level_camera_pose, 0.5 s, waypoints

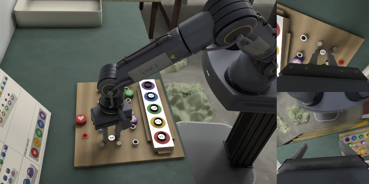R 194 373 971, 0 100 0, -2 0 -100, 110. L -37 654 511, 0 100 0, -92 0 -40, 30. Base. Camera 679, 5 67 74, 100 -7 0
R548593493500600500498500400110 L491663378500600500408500460030 B500500500

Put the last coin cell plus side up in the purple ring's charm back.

R549593493 L491664378500600500408500460017
